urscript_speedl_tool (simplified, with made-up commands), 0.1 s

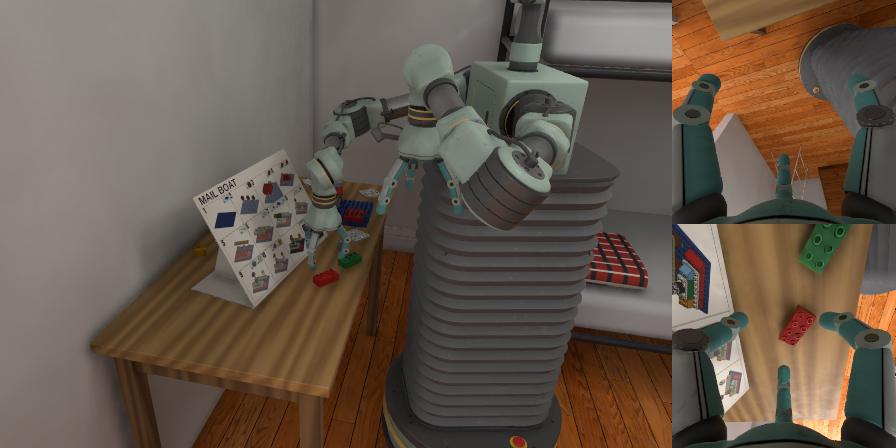R -26 641 1107, -3 100 4, 62 5 -79, 89, tips 0 -53 147, 45 26 147, -46 26 147. L 162 371 860, 0 100 0, -2 0 100, 142, tips 0 82 147, 71 -41 147, -71 -41 147. Base. Camera 714, 1 44 90, 100 -2 0

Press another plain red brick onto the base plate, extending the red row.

right: speedl(in_tool([0.000, 0.000, 0.000, 0.00, 0.00, 0.00]), a=5)
right: rq_move(94)
right: set_thumb([0.000, 0.000, 0.000])
right: set_index([0.000, 0.000, 0.000])
right: set_middle([0.000, 0.000, 0.000])
left: speedl(in_tool([0.000, 0.000, 0.000, 0.00, 0.00, 0.00]), a=5)
left: rq_move(0)
left: set_thumb([0.000, 0.000, 0.000])
left: set_index([0.000, 0.000, 0.000])
left: set_middle([0.000, 0.000, 0.000])
set_base([0.000, 0.000, 0.00])
